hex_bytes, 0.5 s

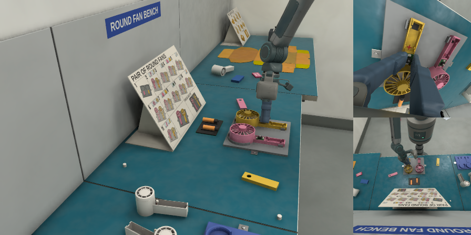R 319 554 1030, -10 96 -27, -34 -29 -90, 13. Base. Camera 594, -1 46 89, 100 3 0

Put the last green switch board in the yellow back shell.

7E47D785F7D07FC82DE49800800800
